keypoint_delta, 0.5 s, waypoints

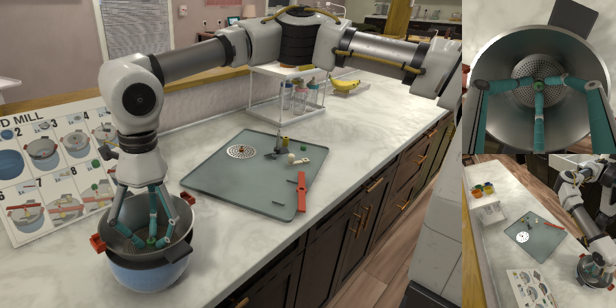R -146 427 429, -1 100 -1, 83 1 56, 23, tips 0 -19 199, 15 9 199, -15 9 199. Base. Camera 504, 1 48 88, 100 -2 0

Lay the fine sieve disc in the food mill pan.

R500498500496499498503500503t500500500i501501500m499501500 B500500500
